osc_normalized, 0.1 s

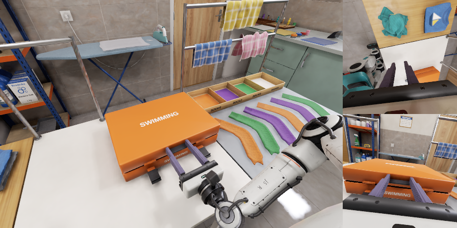R 466 -205 897, 99 5 -10, 5 -100 -1, 70. L 353 355 1112, 14 -26 -96, 99 2 14, 31. Base. Head -24 40. Camera 148 -35 1361, 70 -31 -64, -41 -91 0

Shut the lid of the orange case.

[-0.003, 0.000, -0.010, 0.000, 0.000, 0.000, -0.01, 0.000, 0.000, 0.000, 0.000, 0.000, 0.000, 0.51, 0.000, 0.000, 0.000, 0.000, 0.000]
